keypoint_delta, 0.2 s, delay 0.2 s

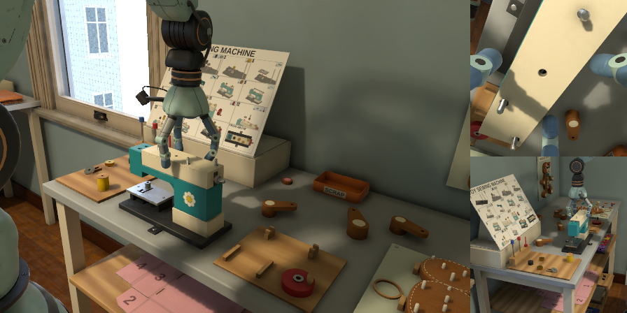R -93 285 716, -2 100 -1, 58 2 81, 85, tips 0 -54 147, 41 26 146, -41 26 146. Base. Camera 435, 2 37 93, 100 -5 0

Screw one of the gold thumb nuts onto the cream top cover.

R500488500502501503497501496t500504500i502499501m498499500 B500500500
